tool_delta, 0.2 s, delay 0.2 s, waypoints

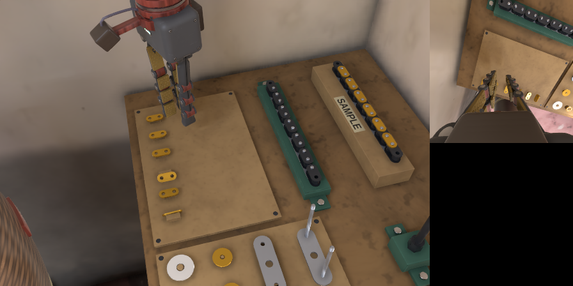R -77 452 456, 1 100 0, 57 -1 -82, 23. Base. Camera 1281, -4 76 65, 100 6 0

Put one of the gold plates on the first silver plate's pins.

R472443515501500541501 B500500500
